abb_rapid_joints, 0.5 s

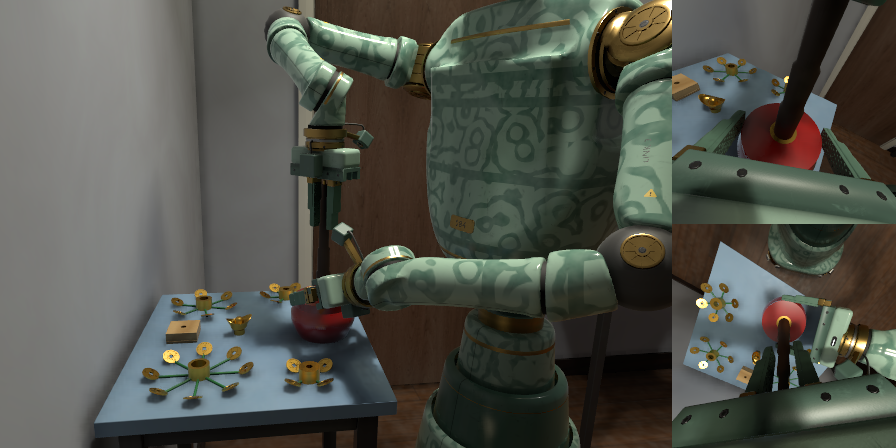R joints 111 21 -118 113 -106 76 -138, 391 -70 204, 0 0 -100, -41 91 0, 25. L joints 37 25 -68 91 -96 37 -73, 390 -69 74, 5 -91 -42, -100 -5 -1, 100. Torso joints 369. Base. Camera 744 632 383, -46 -86 -23, -88 47 2
T_ROB_R: MoveAbsJ [110.8,20.9,-117.8,112.9,-106.2,75.9,-138.1], vmax, fine, tool0;
T_ROB_R: g_MoveTo 25.5;
T_ROB_L: MoveAbsJ [37.0,25.3,-68.4,90.6,-96.0,37.2,-73.2], vmax, fine, tool0;
T_ROB_L: g_MoveTo 99.8;
Set_torso [368.9];
Set_base [0.0,0.0,0.0];

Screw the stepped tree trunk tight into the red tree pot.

T_ROB_R: MoveAbsJ [110.7,20.8,-117.9,112.8,-106.1,75.8,-138.9], vmax, fine, tool0;
T_ROB_R: g_MoveTo 0.5;
T_ROB_L: MoveAbsJ [36.9,25.3,-68.4,90.6,-96.1,37.0,-73.3], vmax, fine, tool0;
T_ROB_L: g_MoveTo 95.0;
Set_base [-0.1,0.1,0.0];
